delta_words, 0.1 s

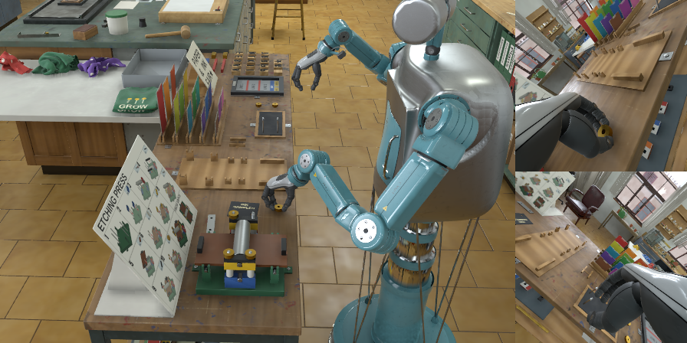R 176 739 1747, 0 100 0, -100 0 4, 27, tips 14 26 124, 21 68 125, 4 68 125. L 68 940 1299, 0 100 0, 90 0 -43, 17, tips 15 -32 124, 24 -64 125, 5 -65 124. Base. Camera 949, 0 53 85, 100 0 0

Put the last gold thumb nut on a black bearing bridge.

R open 1t500500500i500500500m500500500 L right 0 close 15t502479492i498512496m500510496 B500500500
